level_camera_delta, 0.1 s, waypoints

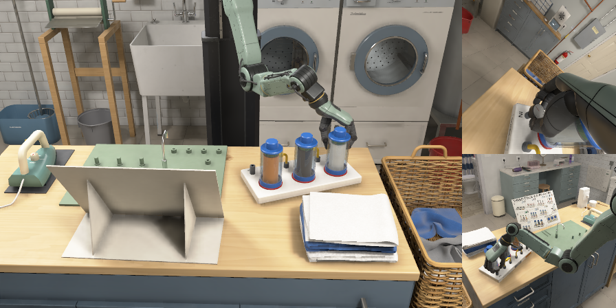R 340 783 1375, -2 99 -12, 99 1 -11, 30, tips 19 31 148, 31 80 150, 8 80 149, -13 52 68. Camera 1725, -1 51 86, 100 2 0

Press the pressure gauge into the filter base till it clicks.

R500500500500500500486t502515497i498490497m500494498r500500500
